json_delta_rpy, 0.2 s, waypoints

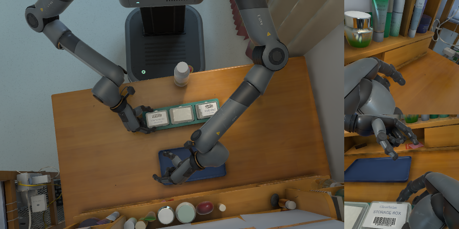R 482 -66 42, -10 68 -72, 99 -1 -14, 33, tips 16 12 124, 26 78 125, 6 45 63, -14 42 56. L 653 -31 79, -33 -64 -69, -92 38 8, 46, tips 17 -4 124, 27 -89 125, 6 -44 75, -13 -40 67. Base. Camera 688 4 1449, -16 1 -99, 5 100 0

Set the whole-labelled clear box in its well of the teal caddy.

{"right": {"position": {"x": -3.5, "y": -2.3, "z": -8.7}, "rotation": {"roll": 2.9, "pitch": -2.6, "yaw": -0.1}, "grip": 0.19, "thumb": {"thumb_x": 2.5, "thumb_y": 13.9, "thumb_z": -0.9}, "index": {"index_x": -1.0, "index_y": -12.9, "index_z": -1.8}, "middle": {"middle_x": 0.0, "middle_y": 0.0, "middle_z": -0.1}, "ring": {"ring_x": 0.1, "ring_y": 0.0, "ring_z": -0.1}}, "left": {"position": {"x": -0.5, "y": -0.2, "z": 0.5}, "grip": 0.47, "thumb": {"thumb_x": 0.1, "thumb_y": 0.0, "thumb_z": 0.0}, "index": {"index_x": 0.1, "index_y": 0.1, "index_z": 0.0}, "middle": {"middle_x": 0.0, "middle_y": 0.2, "middle_z": -0.3}, "ring": {"ring_x": 0.0, "ring_y": 0.0, "ring_z": 0.1}}}
